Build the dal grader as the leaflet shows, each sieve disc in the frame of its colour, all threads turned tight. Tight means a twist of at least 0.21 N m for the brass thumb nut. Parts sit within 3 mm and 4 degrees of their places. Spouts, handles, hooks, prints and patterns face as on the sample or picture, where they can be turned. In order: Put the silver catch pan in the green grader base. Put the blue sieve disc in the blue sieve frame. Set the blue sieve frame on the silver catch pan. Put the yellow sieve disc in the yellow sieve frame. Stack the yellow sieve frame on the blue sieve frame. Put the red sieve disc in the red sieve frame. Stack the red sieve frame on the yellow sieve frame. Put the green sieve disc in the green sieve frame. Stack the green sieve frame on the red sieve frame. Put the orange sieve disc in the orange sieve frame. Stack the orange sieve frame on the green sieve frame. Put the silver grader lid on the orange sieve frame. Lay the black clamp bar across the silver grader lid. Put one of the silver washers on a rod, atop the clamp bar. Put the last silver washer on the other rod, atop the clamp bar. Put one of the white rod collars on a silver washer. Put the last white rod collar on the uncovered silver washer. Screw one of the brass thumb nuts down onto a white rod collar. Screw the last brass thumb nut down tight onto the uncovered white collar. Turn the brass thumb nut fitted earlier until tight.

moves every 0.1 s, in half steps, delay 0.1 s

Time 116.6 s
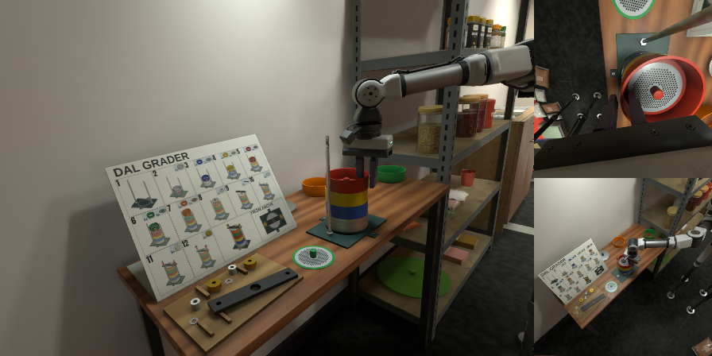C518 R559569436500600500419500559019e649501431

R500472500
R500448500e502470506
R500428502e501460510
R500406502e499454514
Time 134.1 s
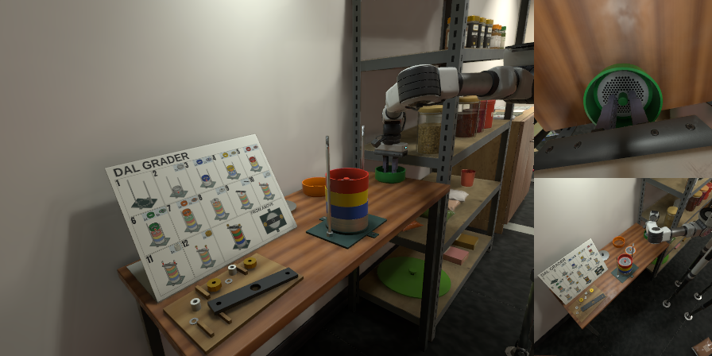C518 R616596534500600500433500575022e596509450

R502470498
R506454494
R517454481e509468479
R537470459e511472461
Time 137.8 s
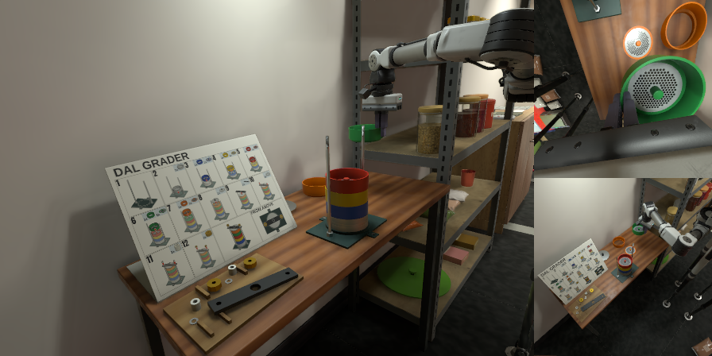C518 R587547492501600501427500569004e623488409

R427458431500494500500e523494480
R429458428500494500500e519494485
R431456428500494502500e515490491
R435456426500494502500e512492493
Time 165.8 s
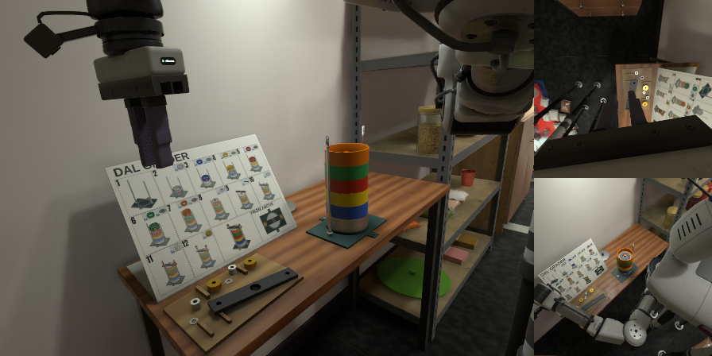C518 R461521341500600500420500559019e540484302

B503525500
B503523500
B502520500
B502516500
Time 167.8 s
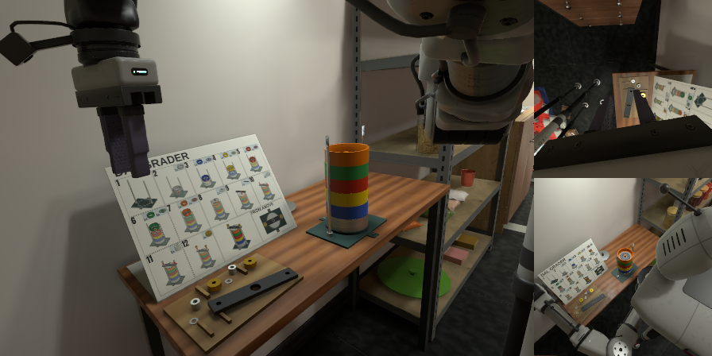C518 R458524347496600495421500561036e528482293

R544512595494504504500e481482521
R544512595494504504500e476480528
R544512595494504504500e462498529
R544512593494504504500e450512531
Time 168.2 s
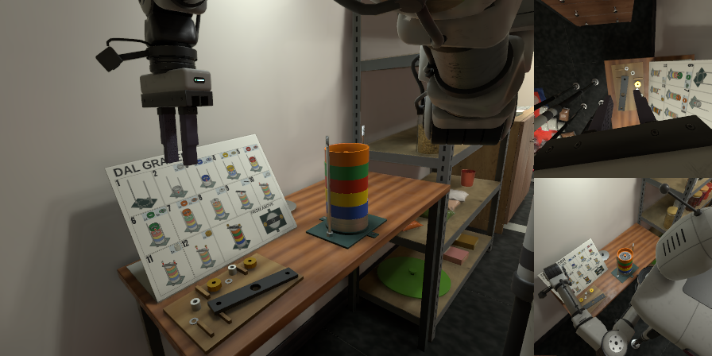C518 R468526368492599490423500564036e522479299

R544514593494504504500e451500541
R544514593494504504500e451488553
R544512595494504504500e440506558
R544512595494504506500e438506568
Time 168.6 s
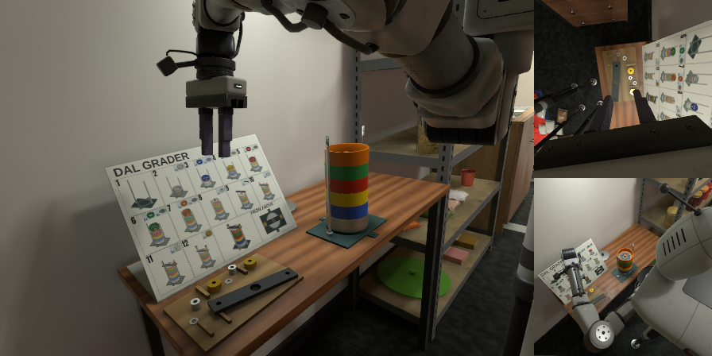C518 R478529388488598486425500566036e511479310

R542512595494504506500e449486578
R542512595494504504500e456476587
R542512595494504504500e456482593
R540512596496504504500e448510600
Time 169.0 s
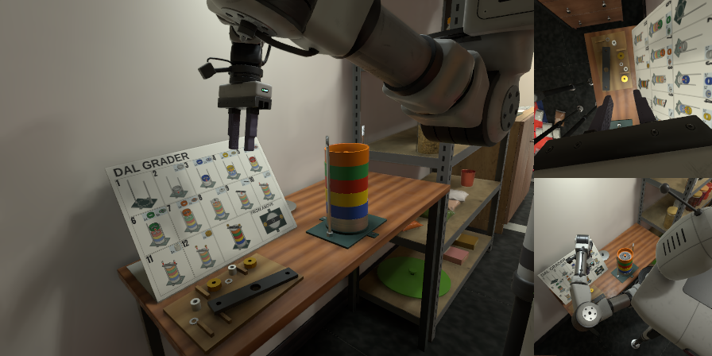C518 R487532408483597482427500568036e500475329

R540512596496504506500e453514605
R540514598494504506500e467498612
R538514598494504506500e482488617
R536512598494504506500e490492617
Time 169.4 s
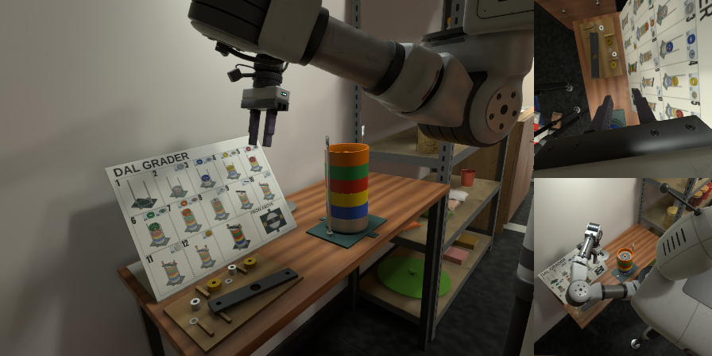C518 R496535429478595478429500570036e492476353

R535512598494504504500e498494618
R531512598496504504500
R527512600496504506500
R521512601494504506500
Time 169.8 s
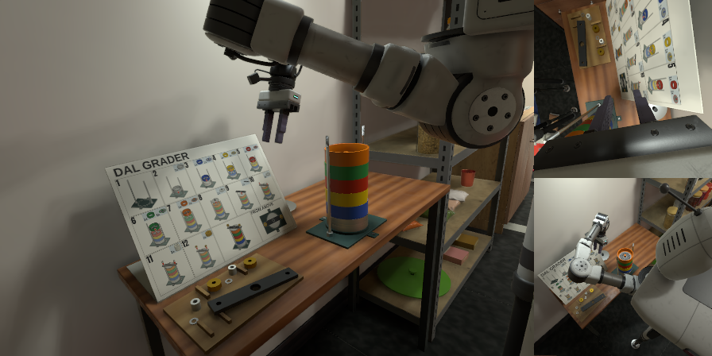C518 R503537451474593475431500572036e493476379

R513514601494504506500e523514611
R502526598496504506500e527518600
R494542591498504506500e524532591
R491566573498504504500e521534573
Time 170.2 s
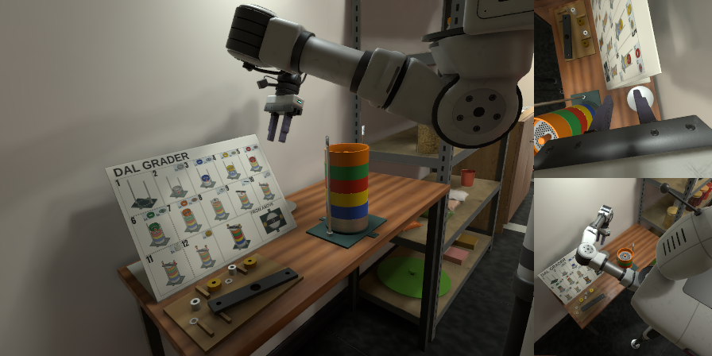C518 R504543472469591472432500574036e498481402

R492586555498502502500e516538557
R494598536500502502500e507548544
R496604524500502502500e502554532
R497606514e497558522
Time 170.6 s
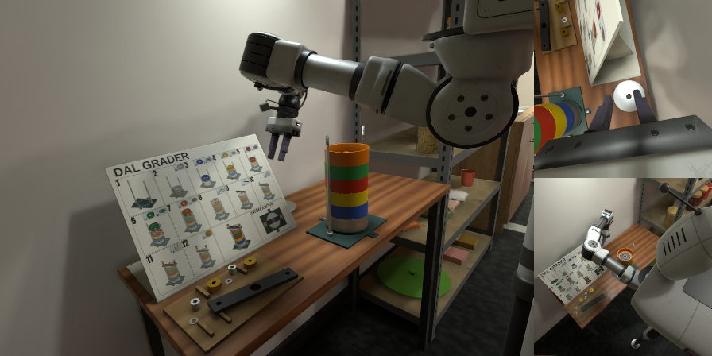C518 R503563481468590470433500575036e501491413

R497604508e497558518
R498594502e499548516
R498578500
R500554500
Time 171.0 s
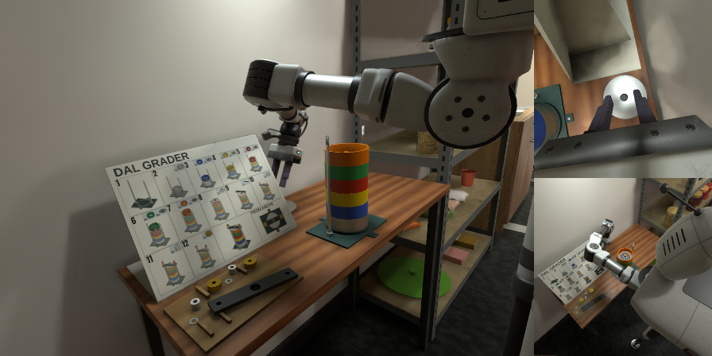C518 R503584482468590470433500575036e500502416

R502536500
R500516500
hold
hold
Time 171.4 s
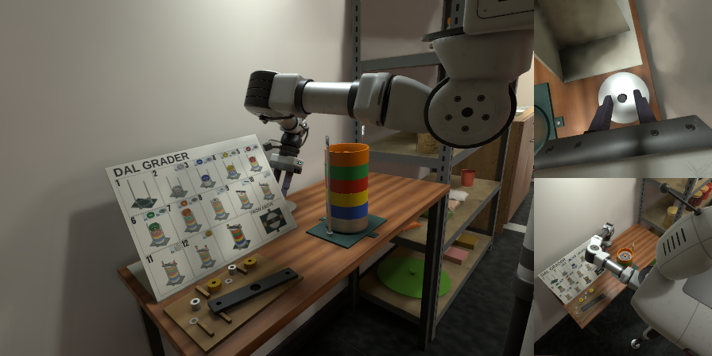C518 R503588482468590471433500575036e500505417

R500500500
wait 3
R502508498
R504516496
R504526496
R504532496500502502500
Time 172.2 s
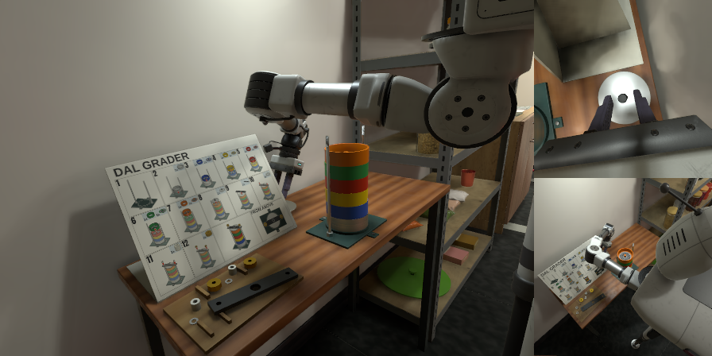C518 R504591482468590471433500575036e500507417

R502530498
R500522500500500500500
R500512500
hold
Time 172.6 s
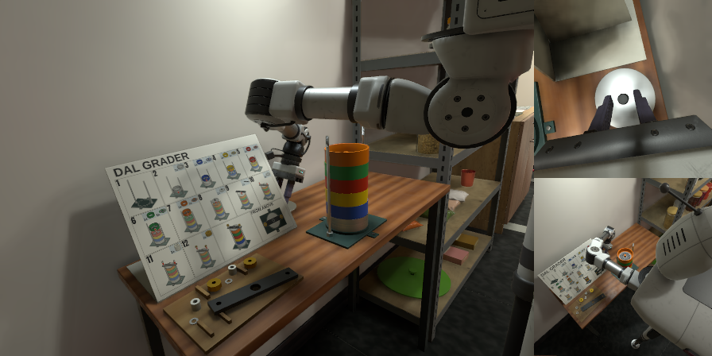C518 R504596481467590471434500575036e500510417

hold
R498500500500500500464
hold
R500500500
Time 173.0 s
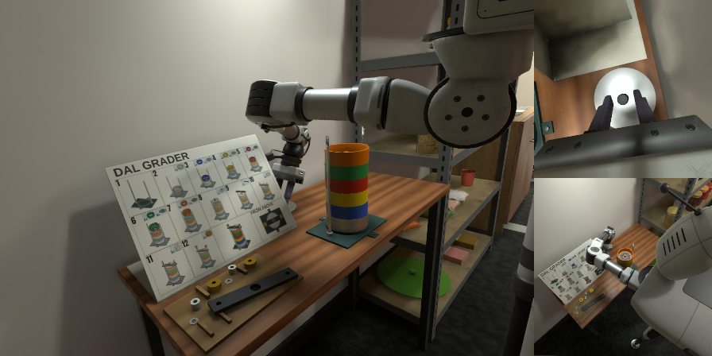C518 R504597481467590471434500575030e500510417

hold
hold
hold
R500498500
R500488500e500488498
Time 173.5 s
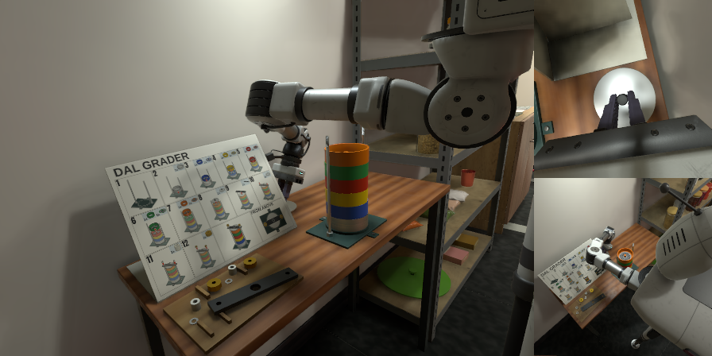C518 R504597481467590471434500575017e500510417

R500474500e500478496
R500454500e500470496
R500432500e497462490
R502412500e497454486
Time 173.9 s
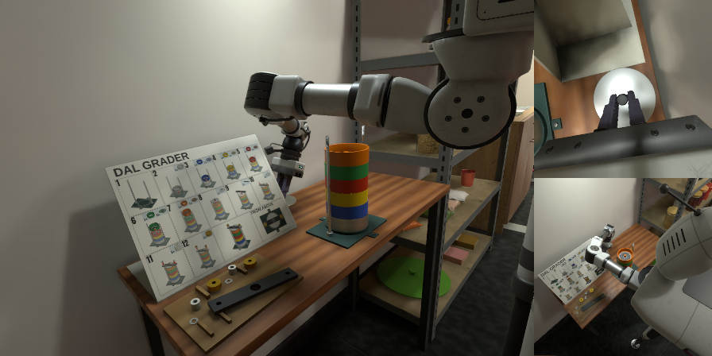C518 R504587481467590471434500575017e500504416

R504402498e501446488
R508398495e503442484
R511398491500498500500e503444482
R517400485500496500500e505444480
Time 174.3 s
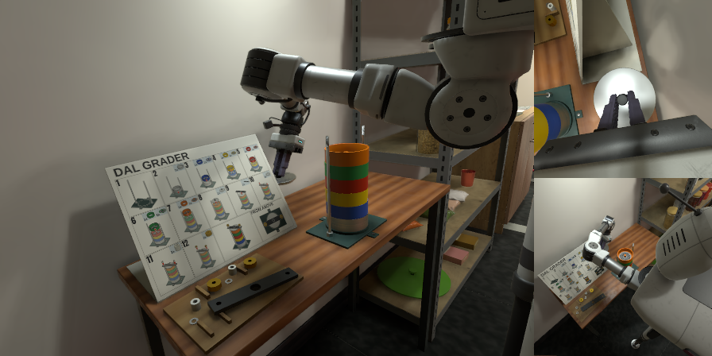C518 R505565480467590471434499575017e500492412

R525402478e507442478
R534408470498496500500e506448476
R544414463498494500500e506450474
R553426454500492500500e504454470
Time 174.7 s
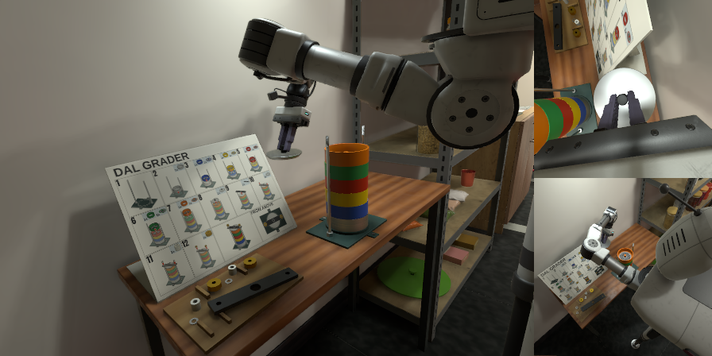C518 R512545474468590470431499573017e501480407

R563438446500490498500e504456470
R568452439498490498500e506460470
R574464437498490500500e506464474
R578474435500488500500e497488478
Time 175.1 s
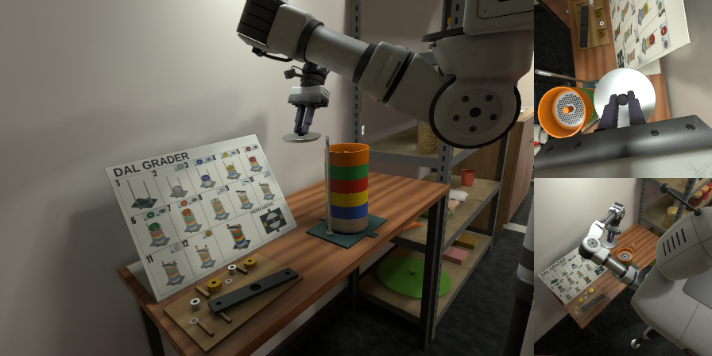C518 R529533459470590468426499567017e503471400

R578476433500488498500e491504485
R576480433498488498500e497496486
R576486437498490498500
R561506450500492500500e496506500
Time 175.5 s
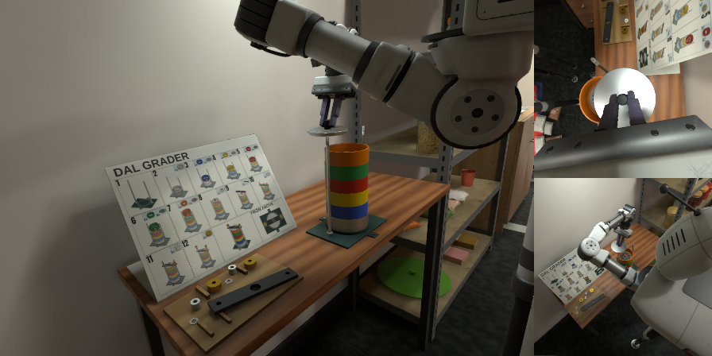C518 R543530447472590466421500562017e502469397

R538524467500494500500e485532511
R517532485e485534513
R506528496
R502516500
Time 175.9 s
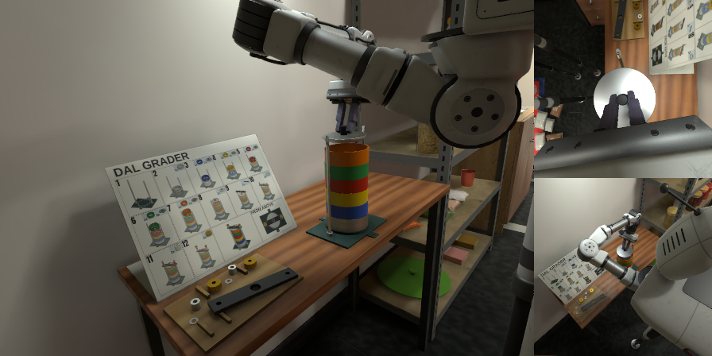C518 R548535442473590465420500560017e500475399

hold
hold
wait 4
R502502500
R506504500
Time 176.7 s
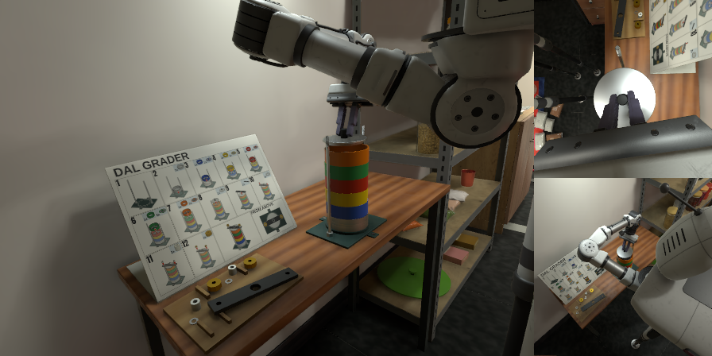C518 R548536442473590465420500560017e500475399

R506506500
R506506500
R504508500
R502510500
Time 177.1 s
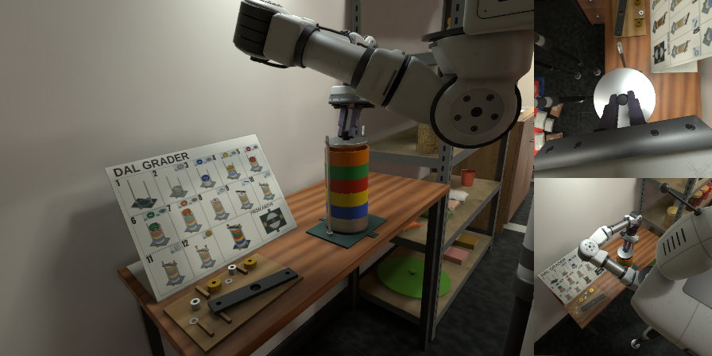C518 R549538442473590465420500560017e500476400

R500510500
R500508500
R500508500
R500510500
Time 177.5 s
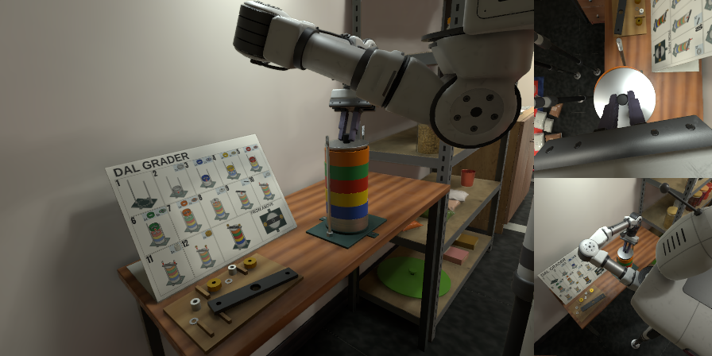C518 R549539442473590465420499560017e499477401

R500512500
hold
hold
hold
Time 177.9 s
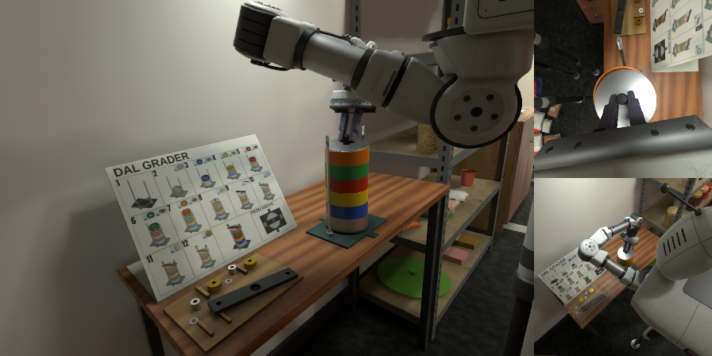C518 R549540442472590466420498560017e500477401

R498504500
R498502500
hold
R500500500500498498500
hold
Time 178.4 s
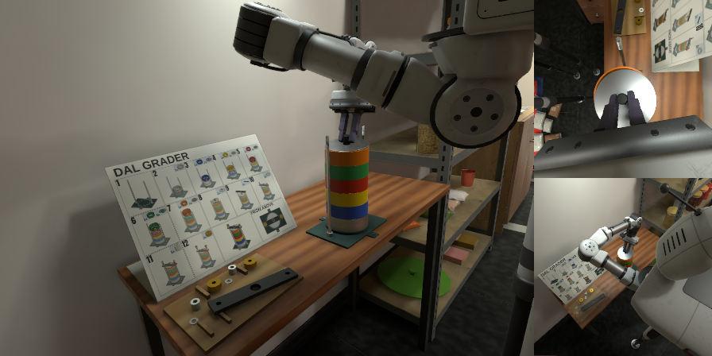C518 R549540442473590465420499560017e499477401

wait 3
R500498500
R500498498
R500500496
R500502496
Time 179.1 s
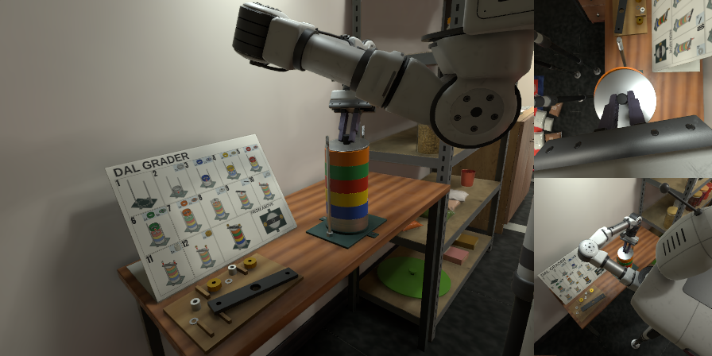C518 R549540442474590465419500559017e499477400

R500502498
hold
hold
R500500500498500502500
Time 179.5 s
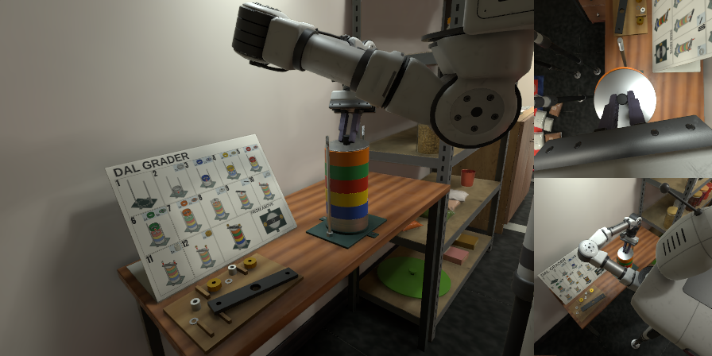C518 R549540441474590465419500559017e499477400

R500498500496500502500
R500496500494500502500
R500494500494500502500
R500494500496500504500
